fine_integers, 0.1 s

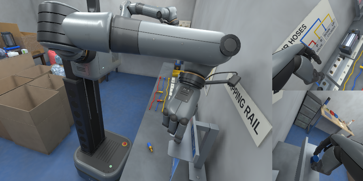R 569 -347 1061, -1 -1 -100, -24 -97 1, 9, tips 17 27 123, 25 62 124, 6 45 64, -14 43 57. L 438 327 1141, -1 0 -100, -95 30 1, 13, tips 17 -26 124, 25 -67 125, 6 -44 75, -13 -40 67. Base. Camera 564 -643 1358, -33 79 -51, 91 41 3
56944,-34733,106108,31103,-3868,-104,929,1655,2744,12345,2485,6179,12435,560,4468,6402,-1357,4296,5660,43806,32748,114062,18471,-25295,-20,1333,1669,-2569,12404,2532,-6703,12527,560,-4401,7490,-1309,-4015,6679,0,0,0

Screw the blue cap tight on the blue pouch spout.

56960,-34730,106294,31192,-3052,-103,1185,1666,2618,12349,2479,6334,12497,560,4466,6412,-1337,4219,5630,43769,32748,114089,18473,-25294,-17,1312,1678,-2573,12408,2523,-6710,12525,560,-4402,7501,-1320,-4025,6630,0,0,1
